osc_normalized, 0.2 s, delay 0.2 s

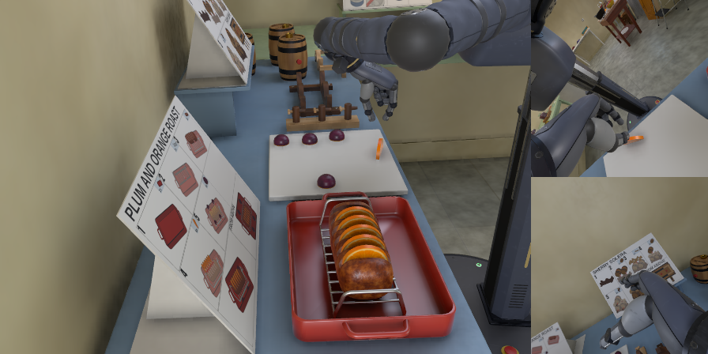R 480 -179 430, 42 84 -35, 90 -43 5, 96, tips 15 -12 123, 21 106 124, 4 106 125, -13 107 122, -28 104 102. L 328 180 140, -3 -13 -99, 100 1 -4, 6, tips 16 -32 125, 15 -62 126, 6 -43 74, -10 -41 65, -22 -39 59. Base. Camera 412 1250 591, 15 -86 -50, -99 -14 -6

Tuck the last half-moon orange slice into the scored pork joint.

[0.000, 0.000, 0.000, 0.000, 0.000, 0.000, -1.00, 0.000, 0.000, 0.000, 0.000, 0.000, 0.000, 0.000, 0.000, 0.000, 0.000, 0.000, 0.000, 0.000, 0.000, 0.000, -0.020, -0.114, -0.093, 0.016, 0.013, -0.061, 0.88, 0.000, 0.000, 0.000, 0.000, 0.000, 0.000, 0.000, 0.000, 0.000, 0.000, 0.000, 0.000, 0.000, 0.000, 0.000, 0.000, 0.000, 0.000]
